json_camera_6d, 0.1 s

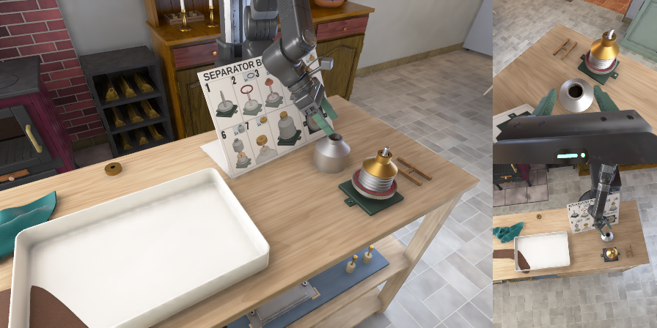R 233 -114 811, 65 70 29, -34 61 -72, 72. Base. Camera 574, 0 -77 -64
{"arm": {"position": [0.233, -0.114, 0.811], "rotation": [0.680, -0.371, -0.632, -0.338, 0.606, -0.720], "gripper": 0.072}, "base": [0.000, 0.000, 0.000]}

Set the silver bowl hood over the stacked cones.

{"arm": {"position": [0.237, -0.109, 0.812], "rotation": [0.681, -0.371, -0.632, -0.338, 0.606, -0.720], "gripper": 0.072}, "base": [0.000, 0.000, 0.000]}
